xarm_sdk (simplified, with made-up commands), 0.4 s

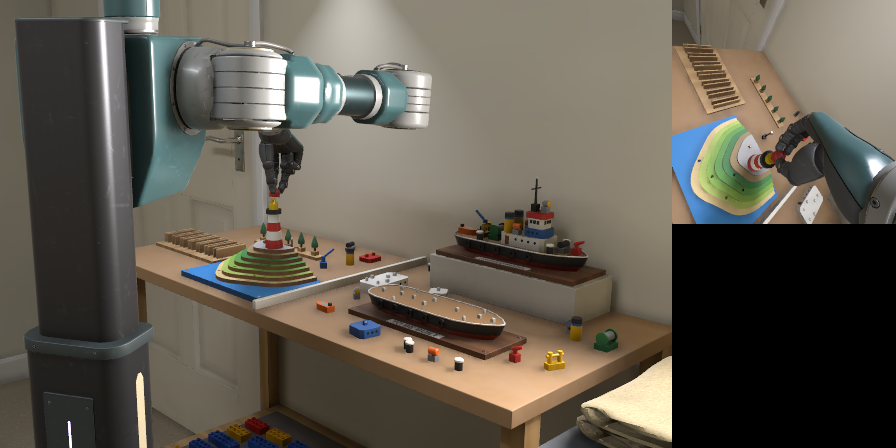R 589 3 995, -7 1 -100, 100 -1 -7, 8, tips 12 36 123, 22 58 124, 5 61 125, -10 43 56, -22 42 51. Base. Camera -962 -595 1279, 94 28 -21, 29 -96 0
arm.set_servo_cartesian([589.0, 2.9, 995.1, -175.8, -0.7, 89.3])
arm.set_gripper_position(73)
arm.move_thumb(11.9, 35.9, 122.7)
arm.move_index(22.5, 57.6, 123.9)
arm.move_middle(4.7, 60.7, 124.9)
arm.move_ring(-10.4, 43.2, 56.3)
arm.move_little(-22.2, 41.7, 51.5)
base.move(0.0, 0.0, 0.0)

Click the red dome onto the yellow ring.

arm.set_servo_cartesian([588.4, 4.2, 985.9, -173.2, -1.1, 89.3])
arm.set_gripper_position(2)
arm.move_thumb(17.7, 55.5, 115.7)
arm.move_index(21.2, 47.5, 120.8)
arm.move_middle(5.6, 46.1, 117.8)
arm.move_ring(-10.5, 43.3, 56.0)
arm.move_little(-21.8, 41.6, 51.7)
base.move(0.1, 0.1, 0.0)
